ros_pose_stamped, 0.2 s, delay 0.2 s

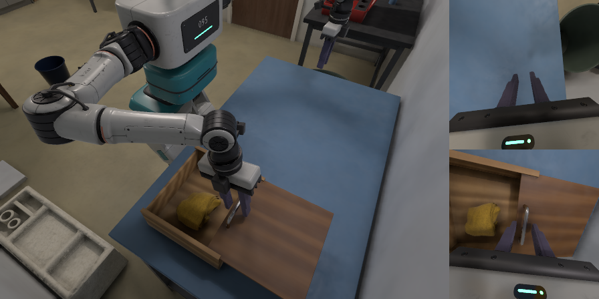R 500 -389 118, 20 0 -98, 98 1 20, 40. L 492 326 137, 0 0 -100, 10 100 0, 30. Base. Camera 615 -651 705, -32 54 -78, 86 51 1
right_pose: {position: {x: 0.5000, y: -0.3895, z: 0.1178}, orientation: {x: 0.700, y: 0.707, z: 0.069, w: 0.070}}
right_gripper: {position: 0.0397}
left_pose: {position: {x: 0.4915, y: 0.3265, z: 0.1370}, orientation: {x: -0.048, y: -0.999, z: 0.000, w: 0.001}}
left_gripper: {position: 0.0299}
base: {forward: 0.0000, left: 0.0000, turn_left: 0.000}

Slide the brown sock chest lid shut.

right_pose: {position: {x: 0.5005, y: -0.3895, z: 0.1135}, orientation: {x: 0.700, y: 0.707, z: 0.071, w: 0.071}}
right_gripper: {position: 0.0000}
left_pose: {position: {x: 0.4915, y: 0.3264, z: 0.1367}, orientation: {x: -0.048, y: -0.999, z: 0.000, w: 0.001}}
